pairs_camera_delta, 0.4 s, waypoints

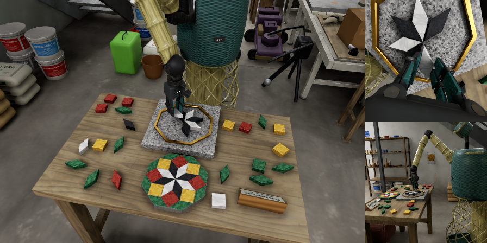R -35 -58 1150, -2 72 70, -83 38 -41, 34. Base. Camera 852, 1 -72 -69

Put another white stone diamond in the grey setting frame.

position x=+2 y=+0 z=+0 rotation rx=+0.0 ry=-0.1 rz=-0.5 grip=-10 | base forward=+0 left=+0 turn_left=+0.0
